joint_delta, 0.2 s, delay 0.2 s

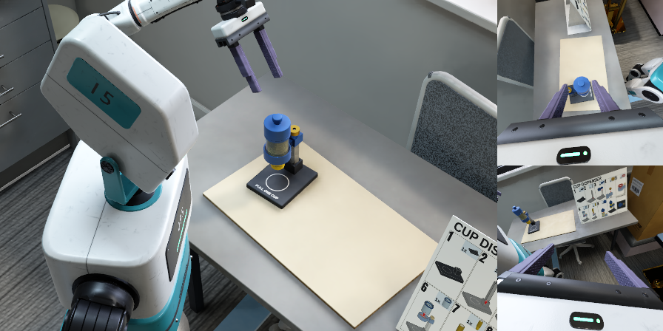R joints -15 52 76 143 -54 101 16, 254 -276 363, 49 61 -63, 57 -77 -31, 128. L joints 84 130 -61 110 -51 89 -48, 243 505 352, 45 -33 -83, -59 -80 0, 60. Torso joints 381. Base. Camera 427 -928 1590, -11 68 -73, 99 14 -2

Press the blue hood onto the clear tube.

R500499500500500500500500 L494497521482508521499500 B500500500
